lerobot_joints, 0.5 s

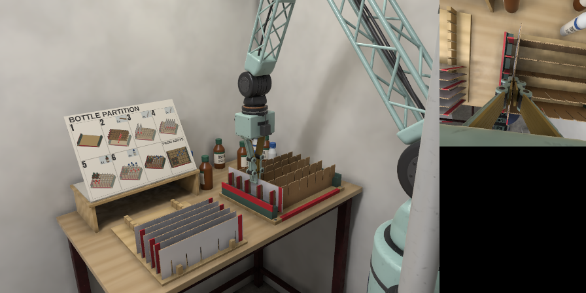R joints 4 32 125 0 24 -4, 638 -48 120, 0 0 -100, 0 -100 0, 2. Torso joints 147. Camera -198 757 620, 75 -58 -31, -62 -78 -4
{"j1.pos": 4.4, "j2.pos": 32.0, "j3.pos": 124.6, "j4.pos": -0.3, "j5.pos": 23.5, "j6.pos": -4.1, "grip.pos": 1, "t1.pos": 147.0}

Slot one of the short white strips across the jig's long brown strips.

{"j1.pos": 4.4, "j2.pos": 33.2, "j3.pos": 125.0, "j4.pos": -0.4, "j5.pos": 21.9, "j6.pos": -4.0, "grip.pos": 0, "t1.pos": 147.0}
